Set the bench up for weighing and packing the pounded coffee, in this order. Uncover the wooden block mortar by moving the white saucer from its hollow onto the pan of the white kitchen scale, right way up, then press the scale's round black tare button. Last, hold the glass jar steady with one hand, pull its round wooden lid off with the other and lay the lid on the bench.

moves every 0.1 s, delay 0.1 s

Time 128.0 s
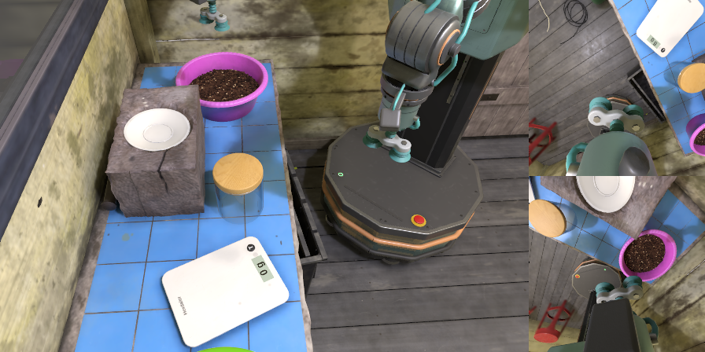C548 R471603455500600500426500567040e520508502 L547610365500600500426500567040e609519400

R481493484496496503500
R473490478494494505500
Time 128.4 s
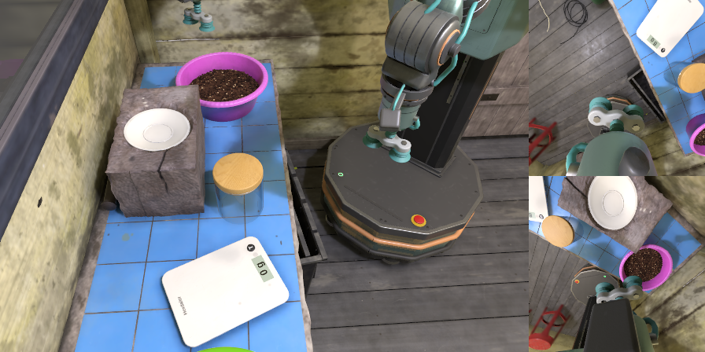C548 R463600448495600494422500562040e518510500 L547610365500600500426500567040e609519400

R463486469492492507500
R462486469491492508500
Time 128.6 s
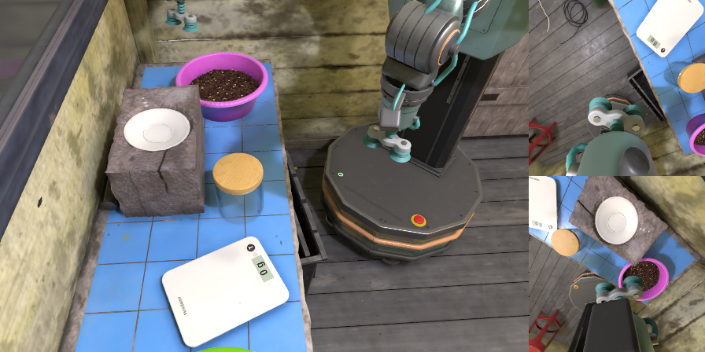C548 R455597441491599488418499557040e516512497 L547610365500600500426500567040e609519400

R464487470492493507500
R467487473492493507500
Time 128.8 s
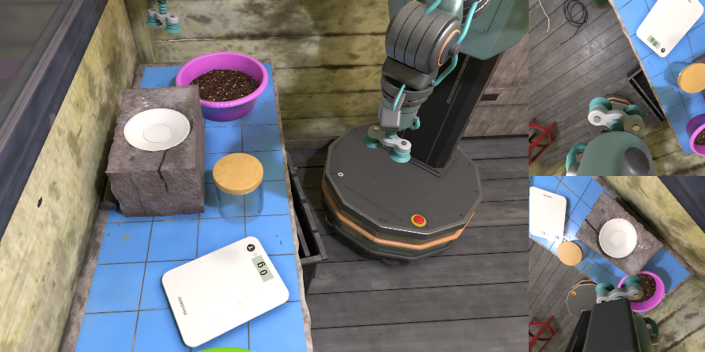C548 R447595435487597482415498553040e513516495 L547610365500600500426500567040e609519400

R473490477493494506500
R479492483495495505500
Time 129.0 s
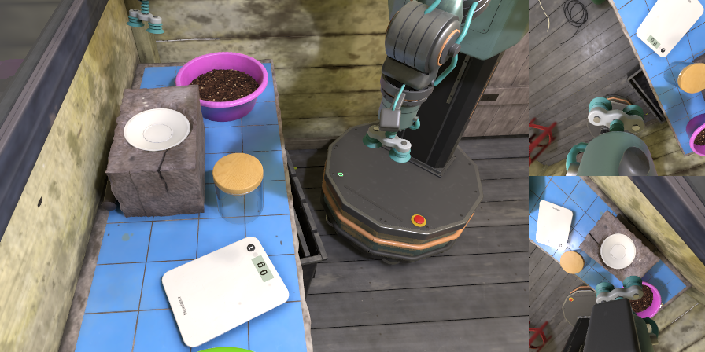C548 R441592429483596476413497549040e510520492 L547610365500600500426500567040e609519400

R488495489497497503500
R495497495
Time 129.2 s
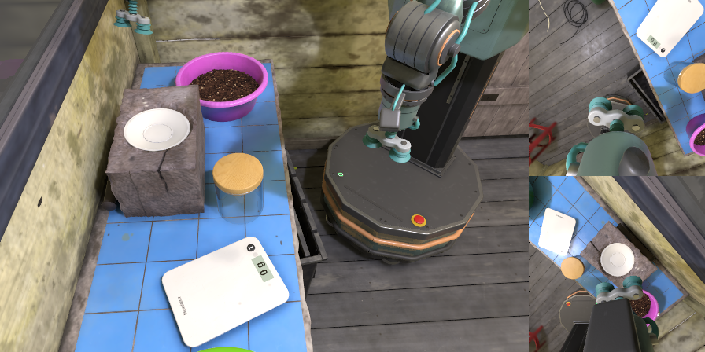C548 R437591426482594473411496546040e508523490 L547610365500600500426500567040e609519400

hold
hold
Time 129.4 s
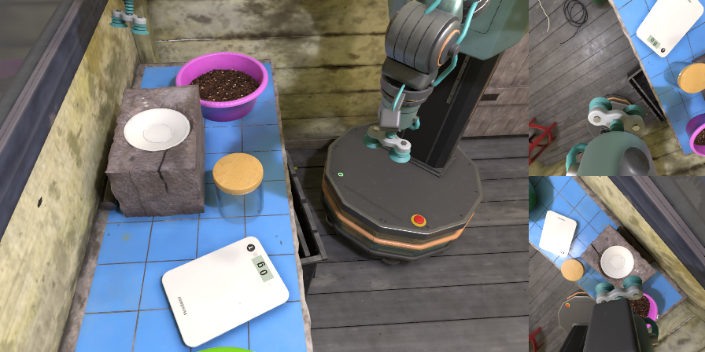C548 R436590425481594472411496546040e507524490 L547610365500600500426500567040e609519400

hold
R500502501 L500501500
R500506501e499506501 L500505500e500505500
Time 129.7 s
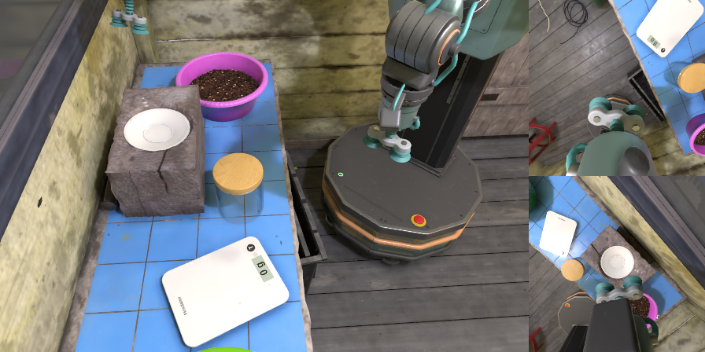C548 R436590425481594472411496546040e507524490 L547610365500600500426500567040e609519400

R500511500e499512501 L500511500e500511500
R500516500e500518500 L500517500e500517500
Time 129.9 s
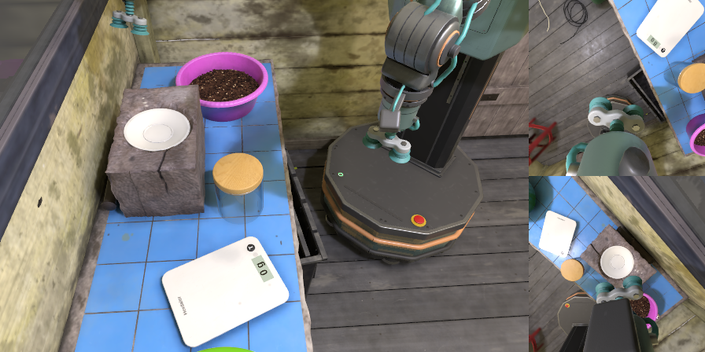C548 R436592426481594472411496546040e507526490 L547611365500600500426500567040e609522399

R500521500e500521500 L500521500e500521500
R500525500e500523500 L500525500e499523499
